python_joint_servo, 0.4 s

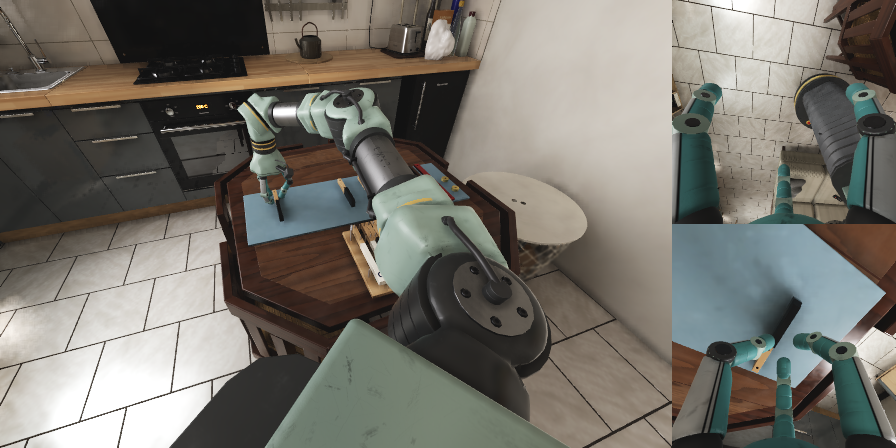R joints 100 49 -117 55 -101 92 104, 579 -491 821, 0 0 -100, 62 78 1, 26, tips 0 -21 147, 18 10 147, -18 10 146. L joints 122 24 -99 78 -106 124 -80, 524 136 1081, 0 0 -100, 0 -100 0, 142, tips 0 82 147, 71 -41 147, -71 -41 147. Torso joints 256. Base. Head -56 43. Camera 73 -70 1297, 41 -61 -68, -83 -56 0
right.servo_j([1.741, 0.856, -2.043, 0.962, -1.756, 1.611, 1.807])
right.gripper.move(0.026)
right.move_thumb(0.000, -0.021, 0.147)
right.move_index(0.018, 0.010, 0.147)
right.move_middle(-0.018, 0.010, 0.146)
left.servo_j([2.125, 0.427, -1.733, 1.365, -1.851, 2.167, -1.389])
left.gripper.move(0.142)
left.move_thumb(0.000, 0.082, 0.147)
left.move_index(0.071, -0.041, 0.147)
left.move_middle(-0.071, -0.041, 0.147)
torso.move(0.256)
base.move(0.000, 0.000, 0.000)
head.move(-0.978, 0.749)

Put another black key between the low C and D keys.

right.servo_j([1.738, 0.862, -2.042, 0.970, -1.757, 1.606, 1.812])
right.move_thumb(0.000, -0.022, 0.147)
right.move_index(0.019, 0.010, 0.147)
